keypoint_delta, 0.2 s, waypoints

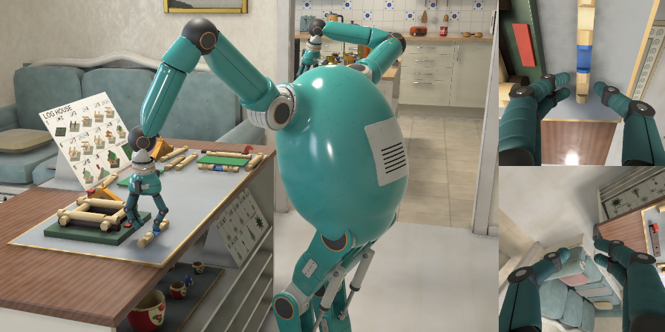R 232 384 2332, -12 95 27, -69 12 -72, 32, tips 0 -25 145, 12 24 147, -12 24 147. L -279 610 1420, 0 100 1, 95 1 -31, 31, tips 0 25 146, 12 -24 147, -12 -24 146. Base. Camera 669, 0 30 95, 100 1 0

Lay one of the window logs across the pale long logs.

R500500500497501497503500503t500500500i500500500m500500500 L500500500500501500500501501t500499500i500500500m500500500 B500500500
